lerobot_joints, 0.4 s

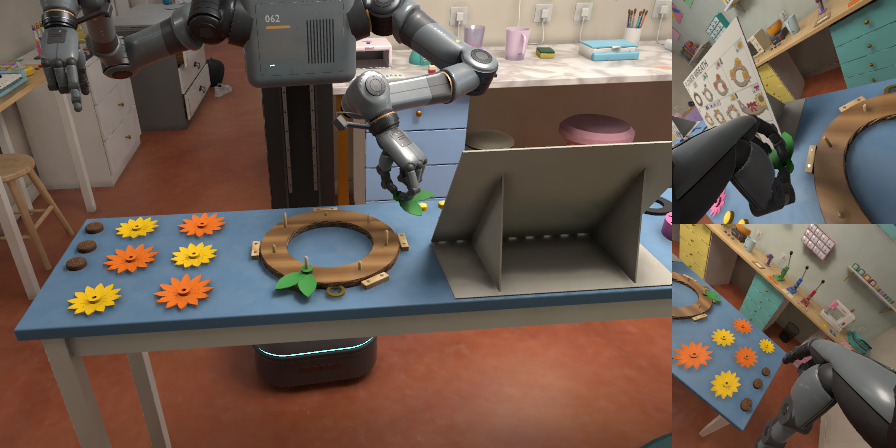R joints -32 59 60 134 82 -89 11, 360 -488 282, 0 0 -100, 100 0 0, 71, tips 17 -13 122, 29 105 124, 6 44 75, -13 40 67. L joints 48 50 -62 116 29 -100 105, 562 146 91, 1 -1 -100, -80 -60 0, 6, tips 17 -30 107, 25 -61 108, 6 -45 63, -14 -42 57. Torso joints 611. Base. Camera 1541 -133 603, -86 13 -49, 16 99 -2
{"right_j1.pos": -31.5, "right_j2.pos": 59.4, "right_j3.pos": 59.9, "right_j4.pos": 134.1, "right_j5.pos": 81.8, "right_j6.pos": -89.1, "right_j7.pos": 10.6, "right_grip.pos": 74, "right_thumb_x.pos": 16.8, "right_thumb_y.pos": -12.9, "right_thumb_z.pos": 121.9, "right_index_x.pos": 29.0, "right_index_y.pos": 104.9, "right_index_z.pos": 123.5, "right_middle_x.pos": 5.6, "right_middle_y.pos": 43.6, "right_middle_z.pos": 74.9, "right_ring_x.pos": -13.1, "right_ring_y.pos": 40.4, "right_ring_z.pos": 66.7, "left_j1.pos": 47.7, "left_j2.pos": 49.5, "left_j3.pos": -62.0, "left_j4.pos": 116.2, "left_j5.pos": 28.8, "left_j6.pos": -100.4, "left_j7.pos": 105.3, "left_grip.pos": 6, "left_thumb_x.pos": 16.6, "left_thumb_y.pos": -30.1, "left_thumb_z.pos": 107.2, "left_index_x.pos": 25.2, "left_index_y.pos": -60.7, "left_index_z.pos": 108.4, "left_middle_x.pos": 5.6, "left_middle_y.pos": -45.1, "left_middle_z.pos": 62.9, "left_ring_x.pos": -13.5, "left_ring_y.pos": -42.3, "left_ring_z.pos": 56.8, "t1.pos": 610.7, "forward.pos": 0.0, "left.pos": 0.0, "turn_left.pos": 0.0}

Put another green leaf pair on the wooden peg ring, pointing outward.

{"right_j1.pos": -31.6, "right_j2.pos": 59.2, "right_j3.pos": 60.0, "right_j4.pos": 134.2, "right_j5.pos": 81.8, "right_j6.pos": -89.0, "right_j7.pos": 10.6, "right_grip.pos": 74, "right_thumb_x.pos": 16.8, "right_thumb_y.pos": -12.7, "right_thumb_z.pos": 121.9, "right_index_x.pos": 29.1, "right_index_y.pos": 105.0, "right_index_z.pos": 123.5, "right_middle_x.pos": 5.6, "right_middle_y.pos": 43.9, "right_middle_z.pos": 74.5, "right_ring_x.pos": -13.0, "right_ring_y.pos": 40.4, "right_ring_z.pos": 66.6, "left_j1.pos": 54.5, "left_j2.pos": 34.0, "left_j3.pos": -64.7, "left_j4.pos": 94.1, "left_j5.pos": 29.3, "left_j6.pos": -103.3, "left_j7.pos": 112.6, "left_grip.pos": 0, "left_thumb_x.pos": 18.7, "left_thumb_y.pos": -37.5, "left_thumb_z.pos": 104.1, "left_index_x.pos": 24.2, "left_index_y.pos": -53.0, "left_index_z.pos": 104.4, "left_middle_x.pos": 5.6, "left_middle_y.pos": -45.1, "left_middle_z.pos": 62.8, "left_ring_x.pos": -13.4, "left_ring_y.pos": -42.0, "left_ring_z.pos": 57.1, "t1.pos": 611.6, "forward.pos": 0.0, "left.pos": 0.0, "turn_left.pos": 0.0}
